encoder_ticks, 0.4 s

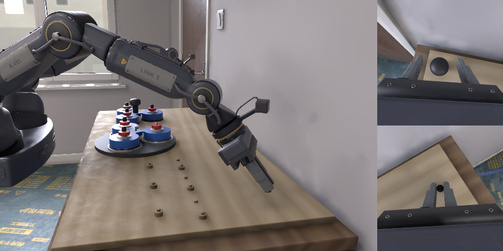R joints 16 57 -17 49 -8 30 6, 723 -509 68, 55 -27 -79, -44 -90 0, 14. L joints 17 63 -6 31 -3 41 -16, 786 448 110, 64 8 -77, 12 -99 0, 68. Torso joints 518. Base. Camera 448 -1061 358, 18 95 -27, 98 -19 0
2230,2694,1858,2600,1952,2390,2117,14,2241,2760,1979,2397,2016,2516,1863,68,518,0,0,2048

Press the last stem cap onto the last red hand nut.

2059,2589,1757,2860,1912,2287,2231,0,2241,2761,1979,2396,2016,2517,1863,68,518,0,0,2048
